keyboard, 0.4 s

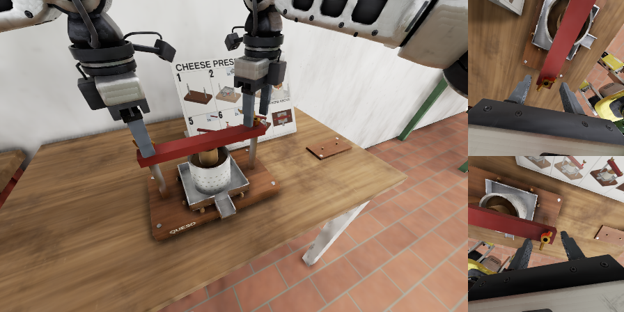R 51 188 359, 0 100 0, 59 0 80, 57. L -168 187 260, 0 100 1, 56 1 -83, 57. Base. Head 6 41. Camera 392, 0 66 75, 100 0 0

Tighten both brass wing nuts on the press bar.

R> q40 j1 L> q40 l1
